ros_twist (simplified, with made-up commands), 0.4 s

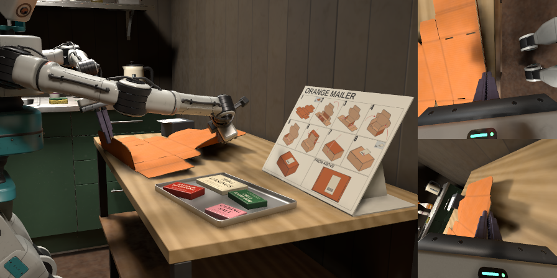R 701 -211 896, 45 73 -51, 15 -63 -76, 4. L 374 1 886, 21 -20 -96, -97 7 -22, 3. Base. Camera -113 -1413 1169, 53 83 -19, 84 -54 0

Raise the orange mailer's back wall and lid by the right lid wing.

right_twist: {linear: {x: 0.000, y: 0.000, z: 0.000}, angular: {x: 0.00, y: 0.00, z: 0.00}}
right_gripper: {position: 0.006}
left_twist: {linear: {x: 0.001, y: 0.000, z: -0.001}, angular: {x: -0.01, y: 0.00, z: 0.01}}
left_gripper: {position: 0.025}
cmd_vel: {linear: {x: 0.000, y: 0.000}, angular: {z: 0.000}}
